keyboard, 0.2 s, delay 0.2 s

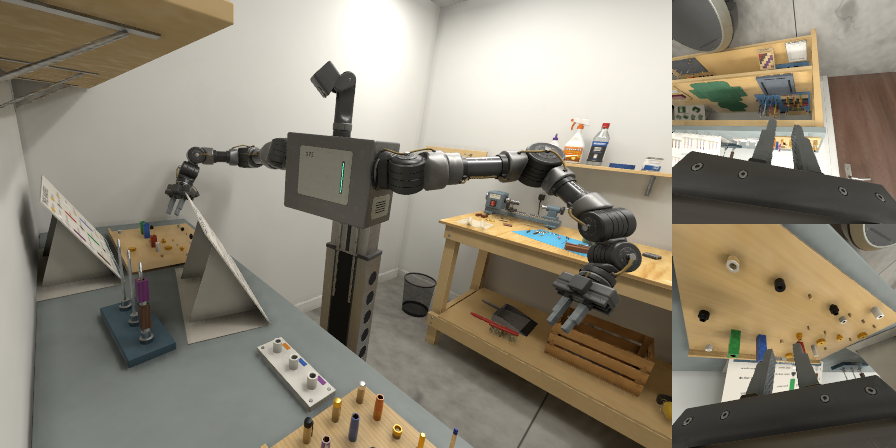R -670 375 1267, -7 78 -62, 99 0 -12, 26. L 557 366 612, -61 74 -28, 35 -7 -93, 22. Base. Camera 1341, 3 28 96, 100 -9 0

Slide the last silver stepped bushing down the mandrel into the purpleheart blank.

R> a6 f13 w22 e1
